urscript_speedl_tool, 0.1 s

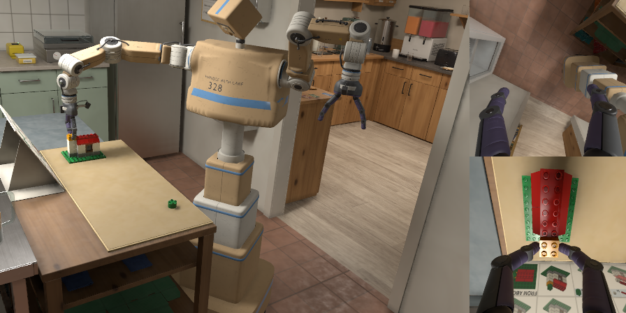R -640 717 1809, 1 100 0, 56 -1 -83, 28, tips 0 -20 145, 0 24 146. L 412 449 1469, 0 100 0, -93 0 37, 126, tips 0 75 146, 0 -74 147. Base. Camera 831, 3 38 92, 100 -9 0

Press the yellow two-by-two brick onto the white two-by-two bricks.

speedl(in_tool([0.003, 0.003, -0.070, 0.00, 0.00, 0.00]), a=5) # right
rq_move(179) # right
set_thumb([0.000, -0.069, 0.001]) # right
set_index([0.000, 0.061, 0.001]) # right
speedl(in_tool([-0.001, 0.005, -0.003, 0.00, 0.00, 0.00]), a=5) # left
rq_move(0) # left
set_thumb([0.000, 0.000, 0.000]) # left
set_index([0.000, 0.000, 0.000]) # left
set_base([0.000, 0.000, 0.00])
